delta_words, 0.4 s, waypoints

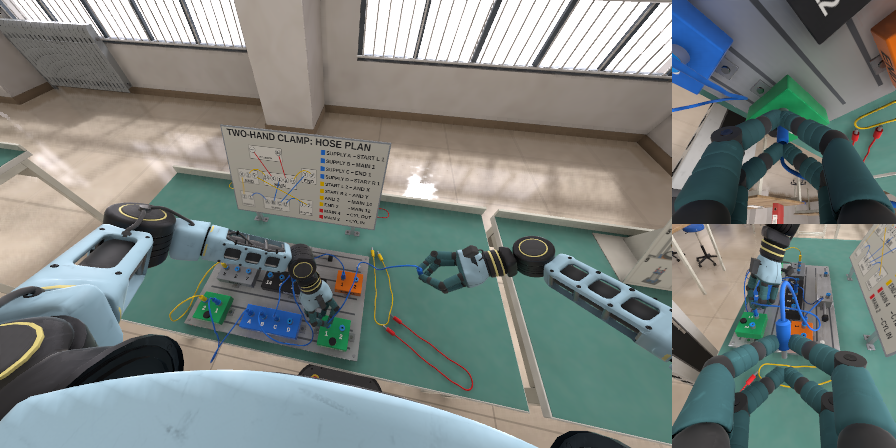R 227 538 232, -85 53 4, 5 0 100, 6, tips 18 -11 130, 19 11 130, -19 5 130, -19 -5 130. L -33 687 167, 24 90 -36, 83 0 56, 0, tips 18 1 131, 19 -8 132, -19 -6 130, -19 4 130. Base. Camera 765, 0 81 59, 100 0 0

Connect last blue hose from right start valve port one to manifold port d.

R right 0 close 6t500516493i500474486m500476484r500524484 L up 2 away 1 tipaway 0 open 13t500513501i500493499m500490501r500513501 B500500500
